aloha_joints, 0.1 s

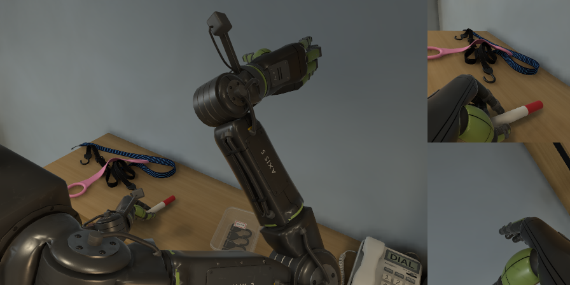R joints 64 39 -21 131 13 -91 110, 514 -232 1353, 88 46 -13, 48 -83 30, 96, tips 15 -12 123, 21 106 124, 4 106 125, -13 107 122, -28 104 102. L joints 5 6 -47 104 -50 -83 133, 464 73 814, 73 -23 -65, -33 -94 -4, 7, tips 15 -29 124, 16 -58 126, 6 -44 69, -10 -40 61, -21 -40 55. Torso joints 436. Camera -91 -451 1535, 74 42 -53, 53 -85 6
[0.092, 0.107, -0.818, 1.807, -0.869, -1.452, 2.313, 0.07, 0.015, -0.029, 0.124, 0.016, -0.058, 0.126, 0.006, -0.044, 0.069, -0.010, -0.040, 0.061, -0.021, -0.040, 0.055, 1.112, 0.689, -0.361, 2.291, 0.234, -1.583, 1.913, 1.00, 0.015, -0.012, 0.123, 0.021, 0.106, 0.124, 0.004, 0.106, 0.125, -0.013, 0.107, 0.122, -0.028, 0.104, 0.102, 0.436]

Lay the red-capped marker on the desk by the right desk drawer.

[0.118, 0.083, -0.827, 1.832, -0.865, -1.495, 2.273, 0.00, 0.016, -0.036, 0.122, 0.017, -0.050, 0.123, 0.006, -0.044, 0.067, -0.010, -0.040, 0.059, -0.021, -0.040, 0.054, 1.111, 0.689, -0.360, 2.291, 0.234, -1.582, 1.913, 1.00, 0.015, -0.012, 0.123, 0.021, 0.106, 0.124, 0.004, 0.106, 0.125, -0.013, 0.107, 0.122, -0.028, 0.104, 0.102, 0.436]
